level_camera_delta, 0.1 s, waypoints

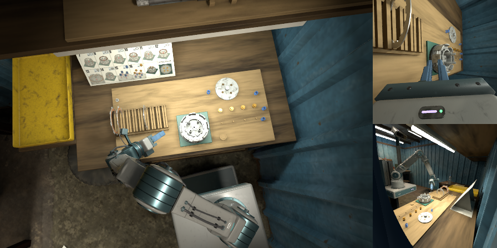R -108 1009 149, 63 56 54, 59 -80 14, 13. Base. Camera 1128, 0 98 19, 100 0 0

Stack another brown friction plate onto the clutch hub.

R464489510496502527500 B500500500
